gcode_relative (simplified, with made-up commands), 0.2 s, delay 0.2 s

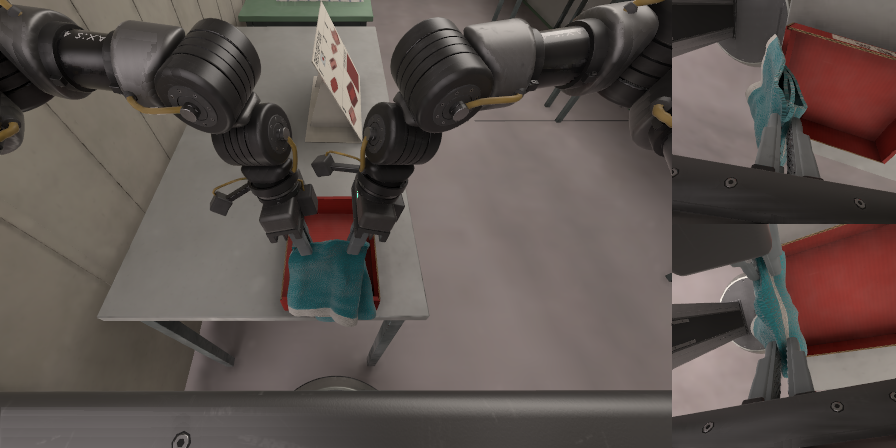R 382 -31 1013, -17 23 -96, 98 1 -17, 8. L 381 53 1013, -17 -23 -96, 98 0 -18, 8. Base. Head 0 55. Camera 126 0 1440, 57 0 -82, 0 -100 0

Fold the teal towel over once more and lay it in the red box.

T1 G91 G1 X0.0 Y0.0 Z0.0 A0.0 B0.0 C0.0 S5.9
T2 G91 G1 X0.0 Y0.0 Z0.0 A0.0 B0.0 C0.0 S4.3
M100 (base) -0.5 0.0 0.0
